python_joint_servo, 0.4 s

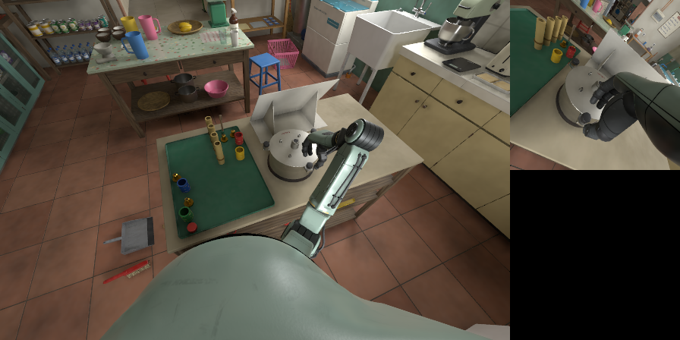R joints 46 30 110 33 -113 -35, 535 -311 963, 0 0 -100, 99 17 0, 49, tips 19 22 149, 31 90 150, 8 90 150, -13 48 79. Torso joints 573. Base. Head -9 54. Camera 102 -12 1544, 58 -10 -81, -16 -99 0
arm.servo_j([0.804, 0.528, 1.918, 0.570, -1.978, -0.615])
arm.gripper.move(0.049)
arm.move_thumb(0.019, 0.022, 0.149)
arm.move_index(0.031, 0.090, 0.150)
arm.move_middle(0.008, 0.090, 0.150)
arm.move_ring(-0.013, 0.048, 0.079)
torso.move(0.573)
base.move(0.000, 0.000, 0.000)
head.move(-0.164, 0.942)

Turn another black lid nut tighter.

arm.servo_j([0.804, 0.507, 1.903, 0.560, -1.947, -0.636])
arm.gripper.move(0.037)
arm.move_thumb(0.019, 0.030, 0.149)
arm.move_index(0.031, 0.085, 0.150)
arm.move_middle(0.008, 0.084, 0.150)
arm.move_ring(-0.013, 0.049, 0.079)
head.move(-0.162, 0.942)
